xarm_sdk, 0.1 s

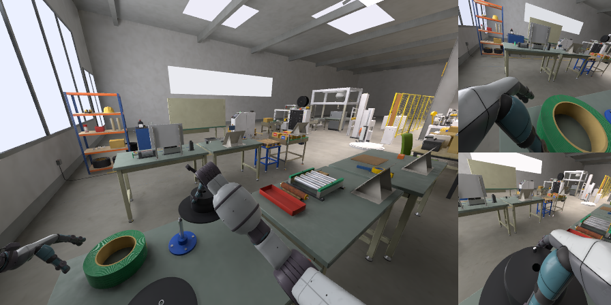R 854 -170 277, 34 30 -89, 66 -75 0, 119, tips 21 -22 147, 30 138 149, 5 137 150. L 848 414 118, 4 -65 -76, -100 -6 0, 119, tips 21 14 152, 30 -130 154, 6 -130 154. Base. Camera 137 -34 739, 89 -35 -30, -36 -93 0
right.set_servo_cartesian([854.1, -170.0, 276.8, -180.0, -26.6, 41.3])
right.set_gripper_position(850)
right.move_thumb(21.3, -22.3, 146.6)
right.move_index(30.0, 137.8, 148.9)
right.move_middle(4.7, 137.3, 150.1)
left.set_servo_cartesian([847.7, 414.5, 117.6, -180.0, -40.4, -86.6])
left.set_gripper_position(850)
left.move_thumb(21.5, 13.6, 151.9)
left.move_index(29.9, -129.6, 153.6)
left.move_middle(5.8, -130.1, 154.5)
base.move(0.0, 0.0, 0.0)

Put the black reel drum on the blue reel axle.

right.set_servo_cartesian([846.2, -112.0, 279.8, -180.0, -26.6, 44.8])
right.move_thumb(21.9, -4.4, 151.4)
right.move_index(29.4, 118.2, 154.5)
right.move_middle(5.6, 127.6, 151.9)
left.set_servo_cartesian([845.9, 414.8, 115.6, -179.8, -40.0, -86.8])
left.move_thumb(21.3, 13.5, 151.9)
base.move(0.1, 0.0, 0.0)
